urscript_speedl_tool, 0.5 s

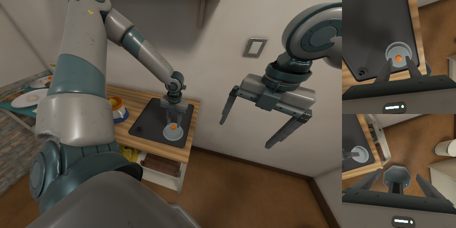R 233 292 225, 0 100 0, 75 0 -66, 128. L 15 491 434, 0 100 0, 91 0 -41, 48. Base. Camera 583, 0 69 72, 100 0 0

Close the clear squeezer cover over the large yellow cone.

speedl(in_tool([0.001, 0.000, 0.000, 0.00, 0.00, 0.00]), a=5) # right
rq_move(0) # right
speedl(in_tool([-0.001, -0.004, 0.059, 0.00, 0.00, 0.00]), a=5) # left
rq_move(159) # left
set_base([0.000, 0.000, 0.000])
